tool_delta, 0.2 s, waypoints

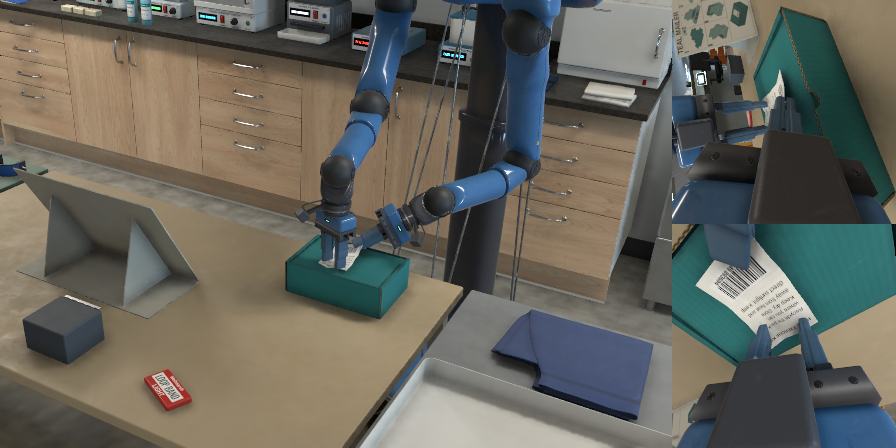R 23 906 1613, -1 100 -3, 63 -1 -78, 38. L 83 905 1690, -87 48 -14, 47 88 8, 1. Base. Camera 1007, 1 45 89, 100 -3 0

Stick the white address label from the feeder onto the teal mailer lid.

R499499509501500500501 L500501500499500500499 B500500500
